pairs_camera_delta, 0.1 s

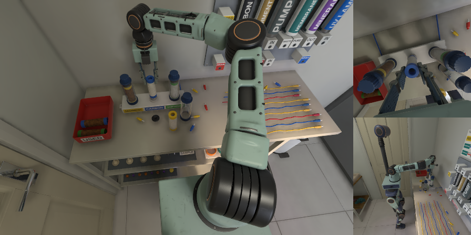R -126 -182 782, -1 55 84, 99 -10 8, 38. Base. Head -8 57. Camera 743, 0 -54 -84

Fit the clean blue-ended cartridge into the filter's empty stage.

position x=+1 y=+5 z=+8 rotation rx=+0.1 ry=-0.2 rz=+0.1 grip=-37 | base forward=+0 left=+0 turn_left=+0.0
